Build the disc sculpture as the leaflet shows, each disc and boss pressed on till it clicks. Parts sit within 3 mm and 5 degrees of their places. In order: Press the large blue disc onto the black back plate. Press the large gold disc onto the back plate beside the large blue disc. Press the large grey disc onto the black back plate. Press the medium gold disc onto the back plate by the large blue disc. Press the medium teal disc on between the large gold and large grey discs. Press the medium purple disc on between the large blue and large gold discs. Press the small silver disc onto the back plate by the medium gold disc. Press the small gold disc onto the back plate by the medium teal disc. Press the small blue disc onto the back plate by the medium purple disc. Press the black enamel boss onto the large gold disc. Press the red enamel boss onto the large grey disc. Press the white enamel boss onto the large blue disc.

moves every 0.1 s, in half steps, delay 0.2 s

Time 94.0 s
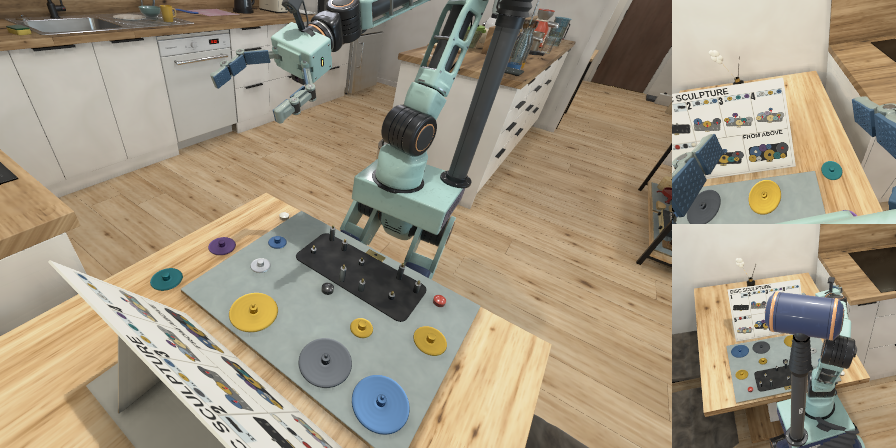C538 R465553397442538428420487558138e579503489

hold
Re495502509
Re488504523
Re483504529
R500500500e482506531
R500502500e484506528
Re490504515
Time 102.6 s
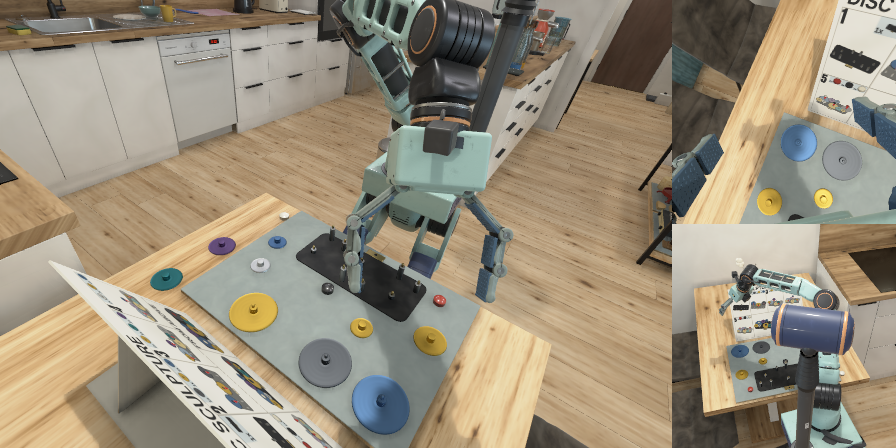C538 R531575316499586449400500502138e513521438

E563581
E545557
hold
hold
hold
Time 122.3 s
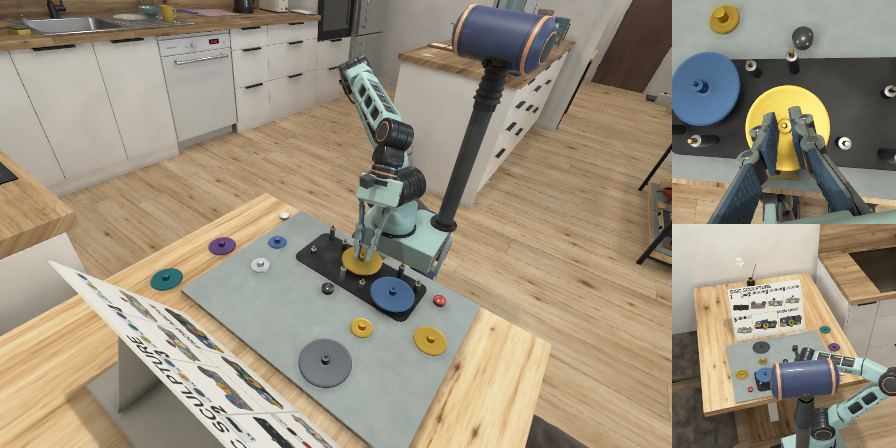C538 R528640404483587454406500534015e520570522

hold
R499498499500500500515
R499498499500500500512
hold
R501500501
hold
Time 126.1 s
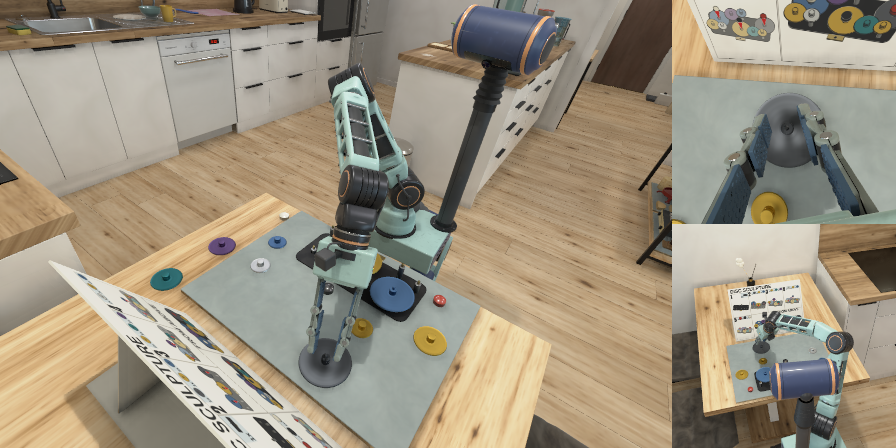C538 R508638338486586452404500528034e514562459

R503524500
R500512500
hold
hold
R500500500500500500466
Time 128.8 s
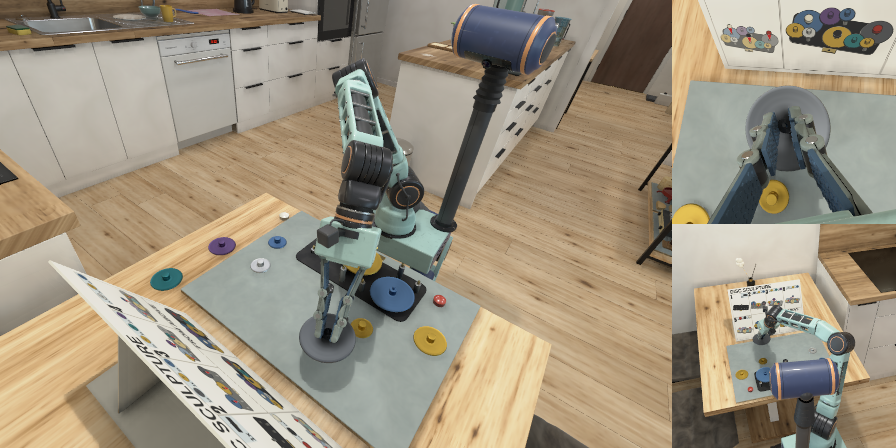C538 R507625345485586452404500529014e518558467

R488498605501516499500
R487500606503518497500
R487500606503518497500
R485500605501520499500
R487500603501520499500
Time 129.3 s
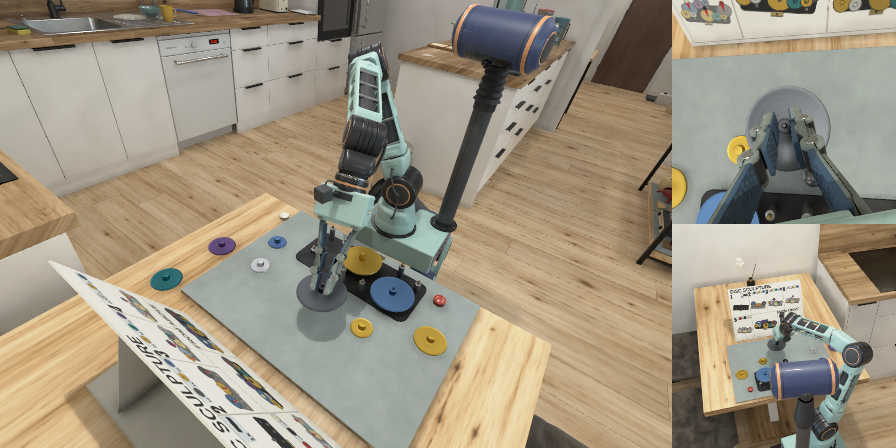C538 R503625373479586454410500543014e526554492

R487502606501520499500
R488504605501518499500e506534589
R488506602503516500500e505540588
R487508592504512499500e508540576
R490510569
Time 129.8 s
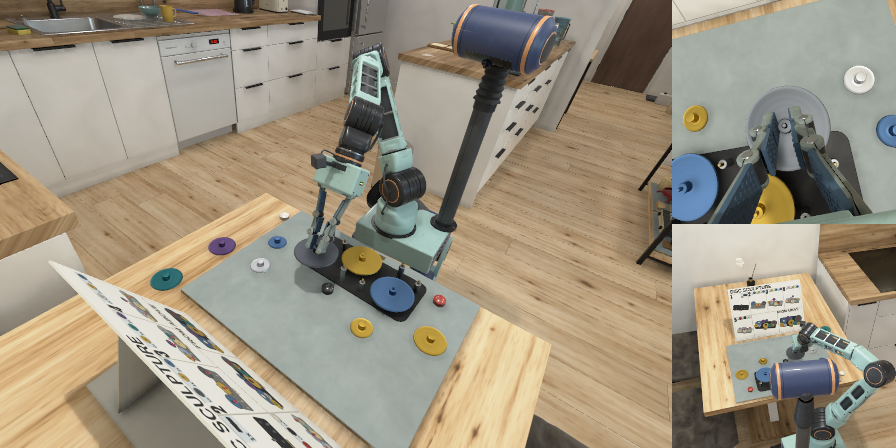C538 R500625399471586457417500556014e530562518

R493512544501502499500
R497508520
hold
hold
hold
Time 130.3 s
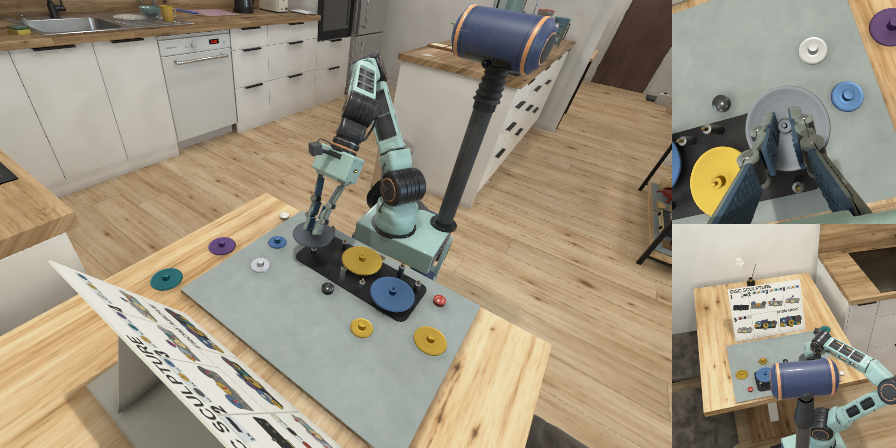C538 R498628412470586460420500560014e531568527

R503516500
R503532500
R503540500
R503542500
R501536501
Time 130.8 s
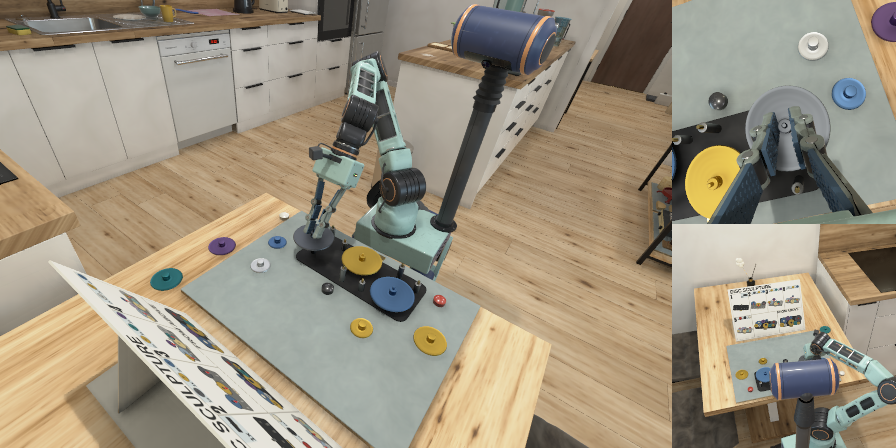C538 R498632412470587460420500560014e531568527

R500526500
R500520500
R500516500
R500514500
hold
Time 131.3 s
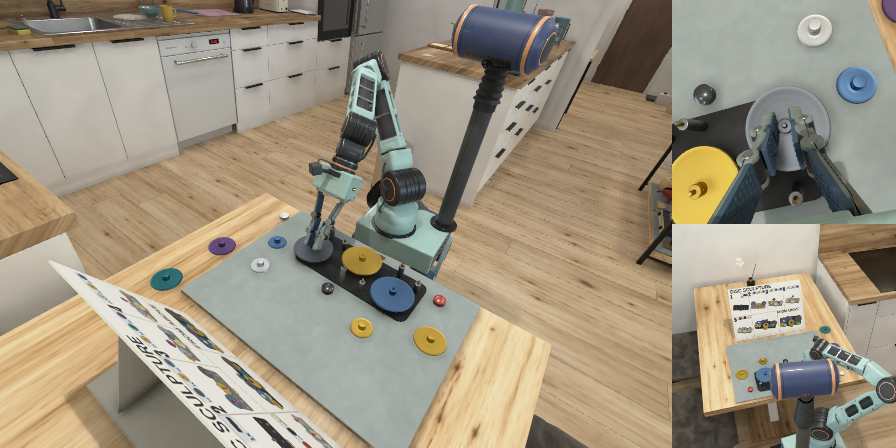C538 R499640412470586460420500560014e532567526

hold
R499506499
R499500499
R499498499
hold
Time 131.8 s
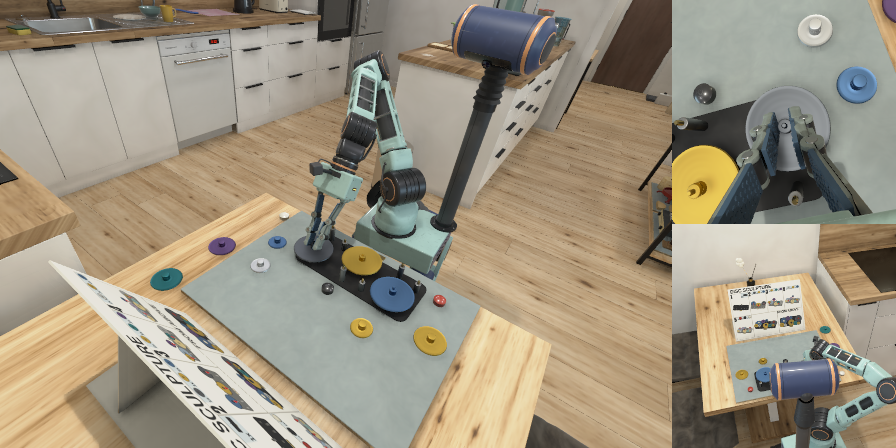C538 R499640412470587460420500560014e532567527

hold
R499498499500502500514
R499498499500502500512
R500500500
hold
hold
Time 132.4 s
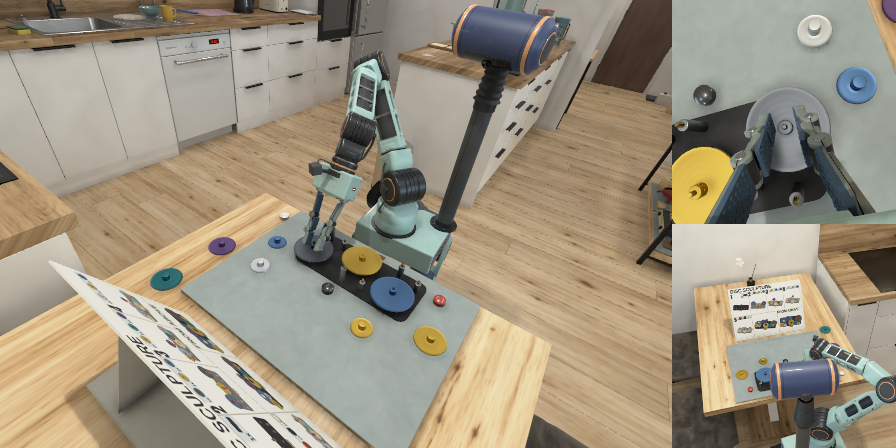C538 R498639412470587460420500560026e532566526

hold
R500482500e491506506
R504464496500498500500
R519448482500492500500
R537440463500486500507
R554450447500478500500
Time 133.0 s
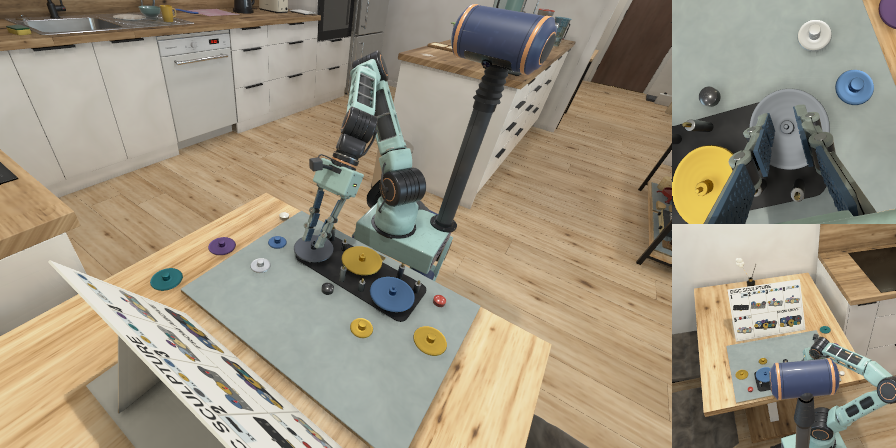C538 R499634411470587460419500559026e530567526

R568470433500474500500
R571486427500470500500e473480445
R575494426500466500500e469484440
R573498428500464500500
R571498430500464500500
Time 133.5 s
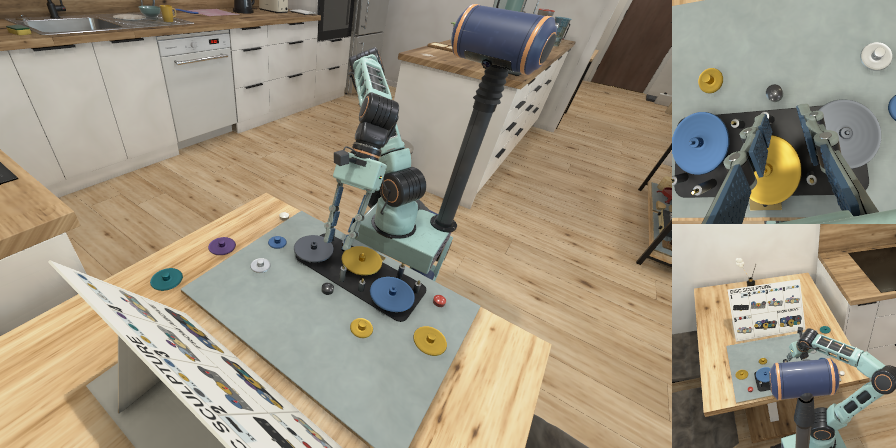C538 R516624395480587455408499539033e525562513

R570500431499462499500
R570500431499464499500
R571500430499464499500
R573502428499464499500e475496421
R574506427499468499500e469504412
